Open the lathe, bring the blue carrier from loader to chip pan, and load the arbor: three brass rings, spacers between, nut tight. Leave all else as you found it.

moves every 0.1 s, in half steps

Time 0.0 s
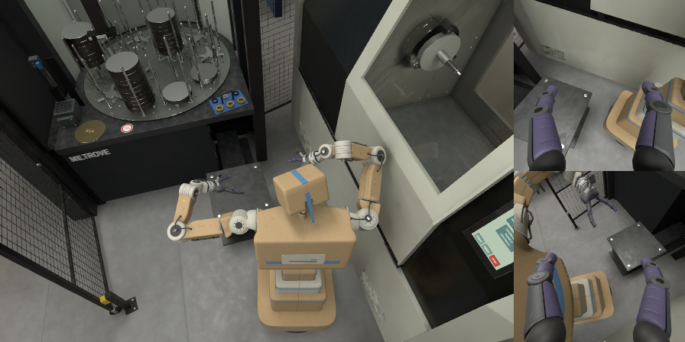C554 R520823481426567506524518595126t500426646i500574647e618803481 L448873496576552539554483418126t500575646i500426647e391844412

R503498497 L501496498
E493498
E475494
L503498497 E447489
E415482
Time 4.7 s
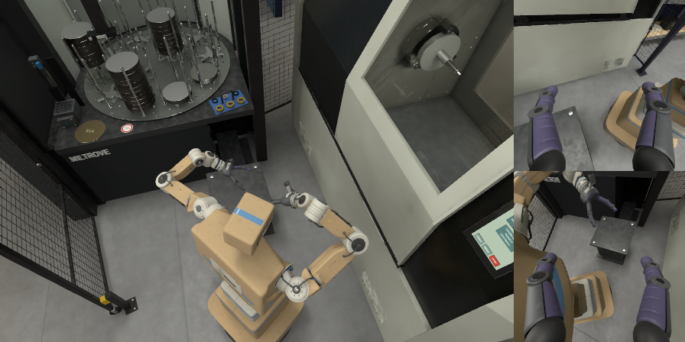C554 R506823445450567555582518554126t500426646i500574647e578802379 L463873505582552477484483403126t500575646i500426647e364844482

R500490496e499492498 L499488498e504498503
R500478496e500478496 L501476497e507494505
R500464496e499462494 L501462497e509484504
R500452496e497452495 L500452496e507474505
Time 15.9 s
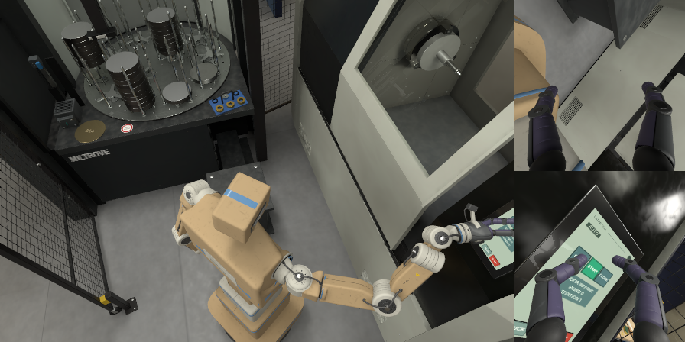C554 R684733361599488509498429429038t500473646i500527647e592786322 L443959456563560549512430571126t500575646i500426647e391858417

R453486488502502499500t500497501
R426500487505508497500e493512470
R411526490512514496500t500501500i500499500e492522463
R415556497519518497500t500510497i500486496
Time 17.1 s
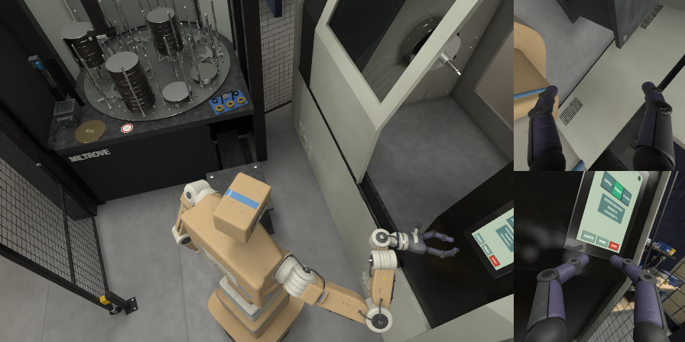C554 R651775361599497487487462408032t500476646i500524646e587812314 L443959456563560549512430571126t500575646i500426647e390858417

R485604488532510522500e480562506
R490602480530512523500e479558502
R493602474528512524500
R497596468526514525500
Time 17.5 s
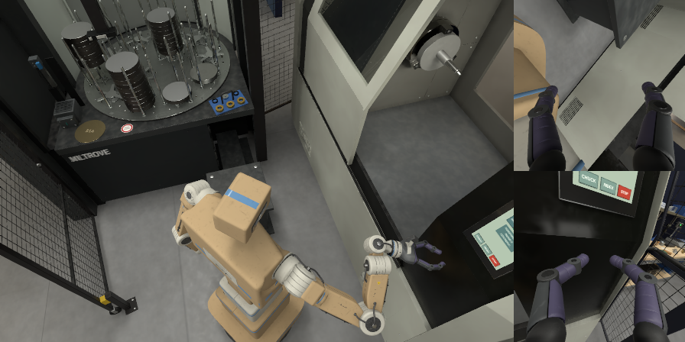C554 R650797357597516482485481403032t500475646i500524646e583824313 L443959456563560549512430571126t500575646i500426647e390858417

R498596461524518526500
R499594455523520522500
R499588451520522521500
R498586445517522520500
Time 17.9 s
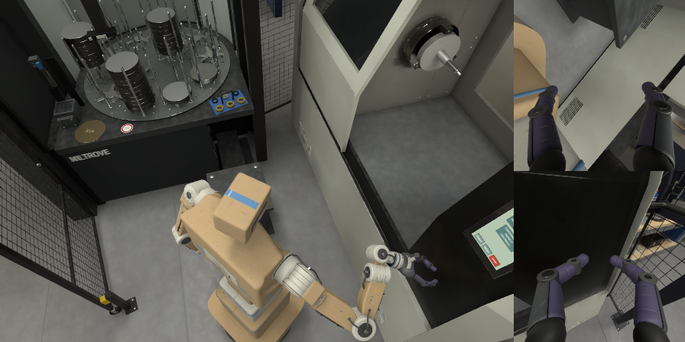C554 R650818348590535474474494404032t500475646i500524646e576832310 L443959456563560549512430571126t500575646i500426647e390858417

R497584441516522519500
R494582436515524517500
R489576431514524518500
R486572429511524517500
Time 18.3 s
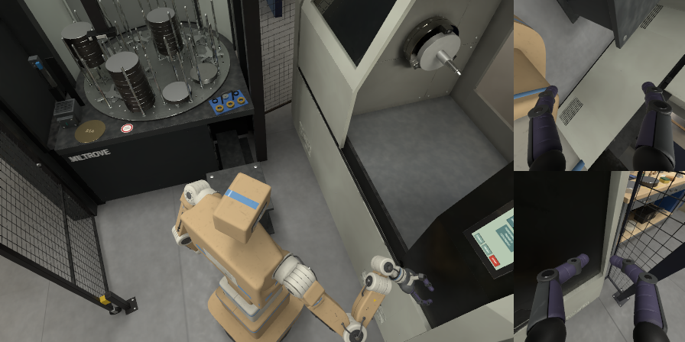C554 R649837334579550465459501409032t500475646i500524646e568839306 L443959456563560549512430571126t500575646i500426647e390858417

R482572426509524513500
R481568424506524512500
R479566421506526512500
R479566421507526514500
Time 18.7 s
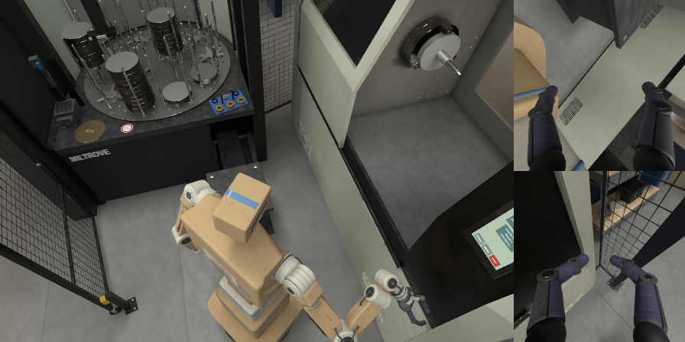C554 R645852317567560456444502417032t500475646i500524646e560843301 L443959456563560549512430571126t500575646i500426647e390858417

R479564425506524512500e469506480 L498498501
R482552439506520511500e477502482
R488534455504514507500e486502489
R493518477502508504500e492504497
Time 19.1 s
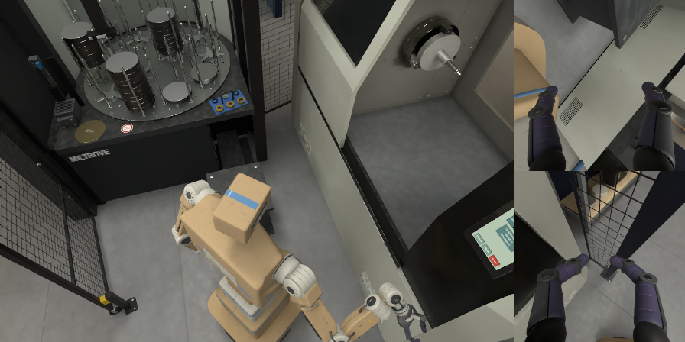C554 R642864304555567450433501426032t500475646i500524646e554844299 L443959456563560549512430571126t500575646i500426647e390858417

hold
hold
R498496501
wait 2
R499496503
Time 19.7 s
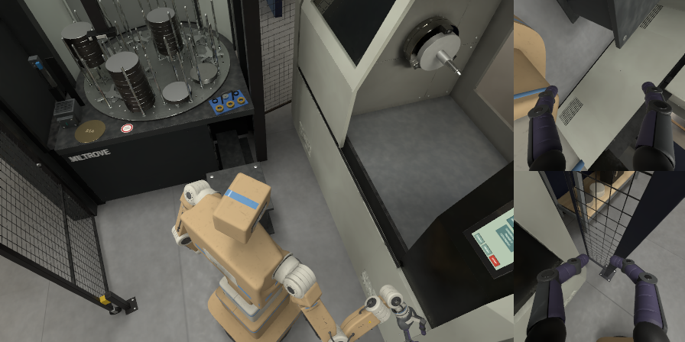C554 R641865303554567449432500427032t500475646i500524646e554845298 L443959456563560549512430571126t500575646i500426647e390858417

R501496502
hold
hold
hold
E501508
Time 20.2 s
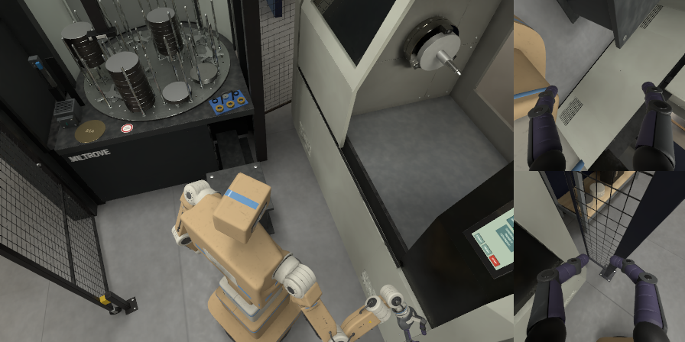C554 R642865303554567449432500427032t500475646i500524646e554845299 L443959456563560549512430571126t500575646i500426647e390858417

E507531
E515560
E520581
E520581
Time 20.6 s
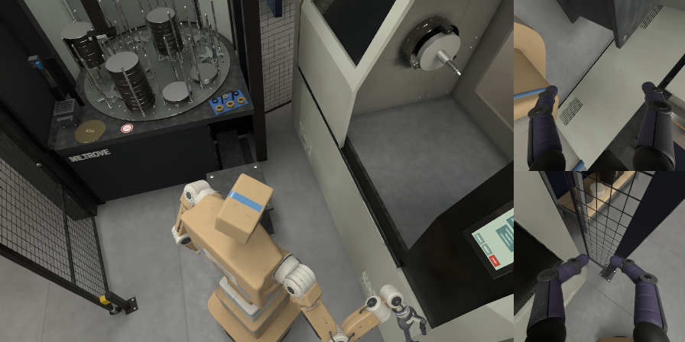C554 R642865303554567449432500427032t500475646i500524646e554845299 L443959456563560549512430571126t500575646i500426647e390858417

E515559
hold
hold
hold
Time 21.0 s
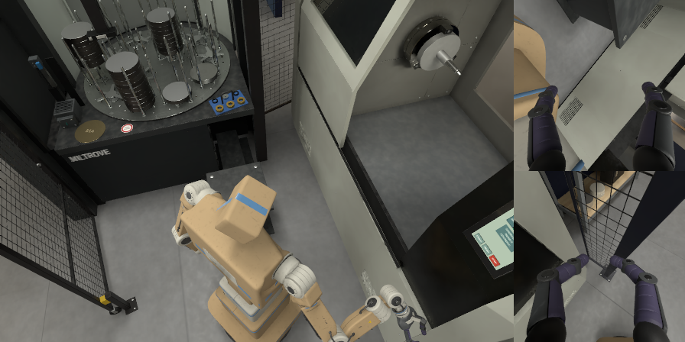C554 R642865303554567449432500427032t500475646i500524646e554845299 L443959456563560549512430571126t500575646i500426647e390858417

hold
hold
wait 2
B500502502
B499506508
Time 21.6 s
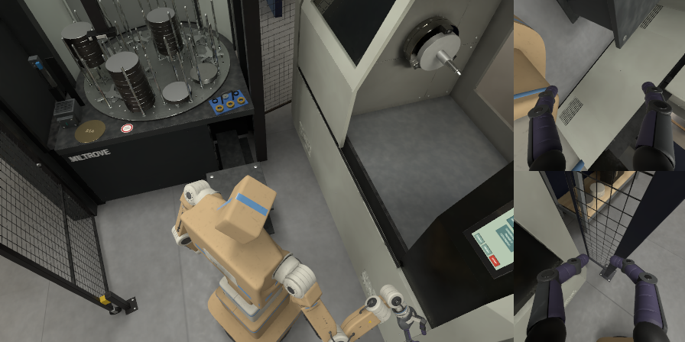C554 R642865303554567450432500427032t500475646i500524646e554845299 L443959456563560549512430570126t500575646i500426647e390858417

B499512516
B498517524
B498522531
B497527539
